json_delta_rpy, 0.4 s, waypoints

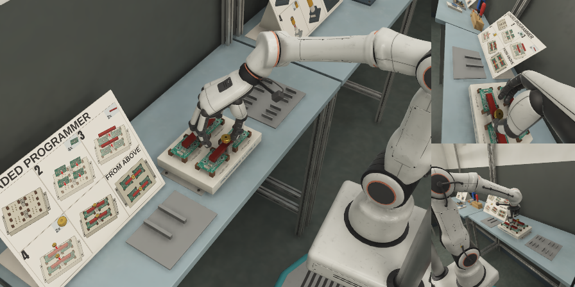R 510 54 96, 1 1 -100, 77 63 2, 52, tips 20 27 177, 34 101 178, 9 101 178, -14 57 94, -31 56 84. Base. Camera 20 961 1121, 34 -61 -71, -88 -48 0

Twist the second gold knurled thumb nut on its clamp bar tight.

{"arm": {"position": {"x": 5.3, "y": 23.5, "z": 0.0}, "rotation": {"roll": 0.7, "pitch": -0.1, "yaw": -0.1}, "grip": 0.32, "thumb": {"thumb_x": 2.1, "thumb_y": 9.5, "thumb_z": -0.1}, "index": {"index_x": 0.0, "index_y": -0.7, "index_z": 0.0}, "middle": {"middle_x": 0.0, "middle_y": 0.1, "middle_z": 0.0}, "ring": {"ring_x": -0.1, "ring_y": 0.0, "ring_z": 0.2}, "little": {"little_x": 0.2, "little_y": 0.0, "little_z": 0.1}}, "base": {"forward": 0.2, "left": 0.3, "turn_left": 0.0}}
